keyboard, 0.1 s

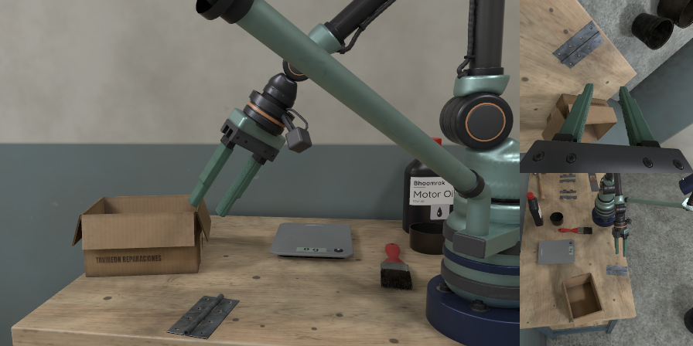R -74 160 662, -55 83 4, -71 -45 -54, 40. Camera 340, 0 17 98, 100 1 0

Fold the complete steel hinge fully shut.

> f23 w1 i4 q7 l2 x3
